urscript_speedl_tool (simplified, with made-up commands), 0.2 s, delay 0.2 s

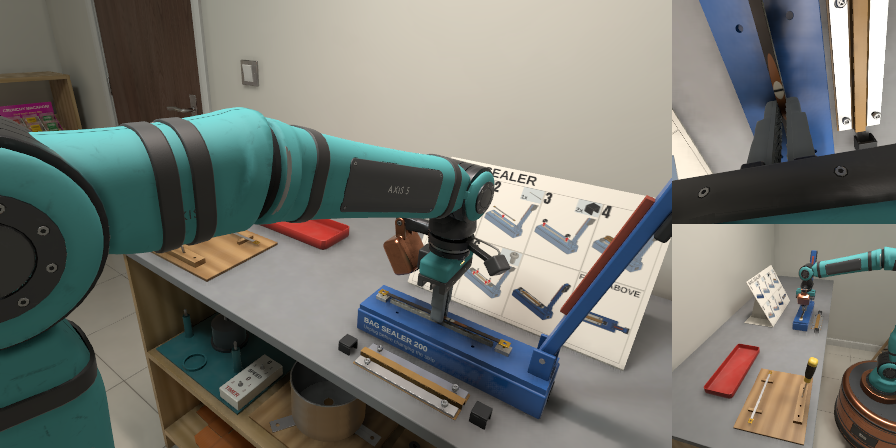R 188 435 583, 0 100 0, -61 0 -79, 7. Base. Camera 518, 1 42 91, 100 -2 0

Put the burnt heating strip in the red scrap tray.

speedl(in_tool([-0.091, -0.036, -0.055, 0.00, 0.00, 0.00]), a=5)
rq_move(255)
set_base([0.000, 0.000, 0.00])
